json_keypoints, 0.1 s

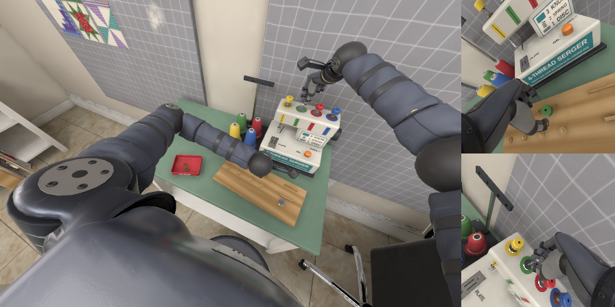R 720 60 253, -1 0 -100, 91 40 -1, 3, tips 15 37 124, 24 55 126, 6 55 126, -10 43 56, -22 42 51. L 465 94 44, -1 0 -100, -98 -21 1, 28, tips 15 -16 124, 16 -76 125, 6 -44 74, -10 -40 66, -22 -39 60. Base. Head 32 54. Camera 112 38 627, 50 30 -81, 52 -85 0
{"right": {"points": [720.6, 60.2, 373.4, 709.2, 55.2, 253.5, 730.5, 64.6, 253.3], "thumb": [14.6, 37.1, 124.3], "index": [23.6, 55.5, 125.7], "middle": [5.9, 55.4, 125.5], "ring": [-10.2, 42.7, 56.0], "little": [-22.1, 41.6, 50.8]}, "left": {"points": [465.3, 94.5, 163.5, 441.0, 89.2, 43.6, 488.5, 99.1, 43.4], "thumb": [15.0, -16.2, 124.4], "index": [15.5, -75.7, 125.4], "middle": [6.1, -43.6, 74.1], "ring": [-9.9, -40.0, 65.7], "little": [-21.6, -39.0, 59.6]}, "base": [0.0, 0.0, 0.000], "head": [0.550, 0.951]}

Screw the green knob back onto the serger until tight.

{"right": {"points": [720.6, 60.1, 373.7, 710.8, 55.7, 253.7, 729.1, 63.8, 253.6], "thumb": [14.5, 44.7, 122.1], "index": [22.7, 51.7, 124.4], "middle": [5.8, 51.5, 123.7], "ring": [-10.7, 42.1, 56.6], "little": [-21.5, 41.9, 51.4]}, "left": {"points": [465.3, 94.5, 156.3, 443.5, 89.8, 36.4, 486.3, 98.7, 36.3], "thumb": [15.0, -19.0, 124.5], "index": [15.5, -71.7, 125.4], "middle": [5.8, -43.5, 72.9], "ring": [-9.9, -41.0, 65.7], "little": [-21.5, -39.5, 59.6]}, "head": [0.548, 0.950]}
